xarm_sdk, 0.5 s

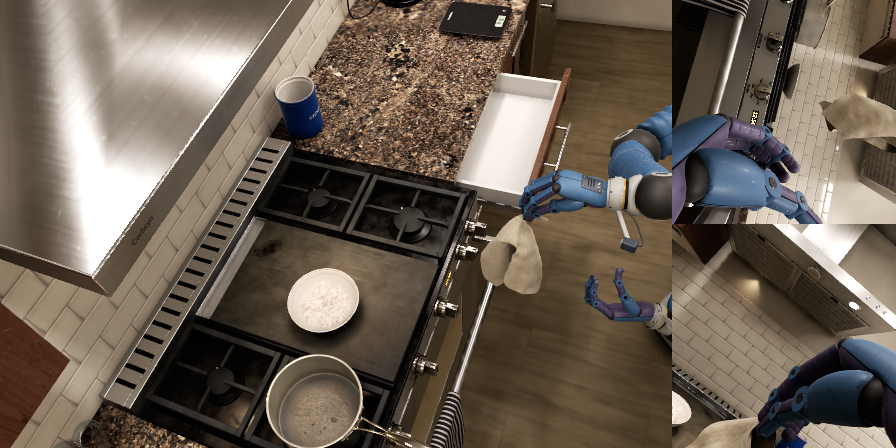R 945 -67 1270, 60 -40 -69, 50 -49 71, 0, tips 14 32 145, 21 40 142, 6 45 143, -10 39 136. L 736 -16 938, 19 -59 78, -91 20 37, 44, tips 15 -12 144, 23 -71 142, 6 -71 142, -10 -71 138. Camera 1418 565 2310, -9 -61 -79, -92 36 -17
right.set_servo_cartesian([944.9, -67.1, 1270.3, 134.1, -5.6, 51.0])
right.set_gripper_position(0)
right.move_thumb(13.5, 31.5, 144.5)
right.move_index(20.6, 40.0, 141.6)
right.move_middle(6.3, 44.6, 142.5)
right.move_ring(-9.6, 38.6, 136.0)
left.set_servo_cartesian([736.2, -15.6, 938.1, 25.3, -29.7, 64.1])
left.set_gripper_position(320)
left.move_thumb(14.9, -12.0, 144.1)
left.move_index(23.2, -70.7, 142.4)
left.move_middle(5.7, -70.9, 142.4)
left.move_ring(-10.4, -71.4, 137.6)

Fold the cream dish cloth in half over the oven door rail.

right.set_servo_cartesian([945.1, -68.0, 1270.7, 134.0, -5.7, 51.2])
right.move_thumb(16.5, 58.2, 141.0)
right.move_index(18.2, 27.0, 133.7)
right.move_middle(5.5, 34.4, 137.4)
left.set_servo_cartesian([781.0, -26.9, 952.0, 21.5, -0.9, 55.1])
left.set_gripper_position(293)
left.move_thumb(14.9, -13.0, 144.1)
left.move_index(23.2, -69.4, 142.4)
left.move_middle(5.7, -69.6, 142.4)
left.move_ring(-10.4, -70.4, 137.6)
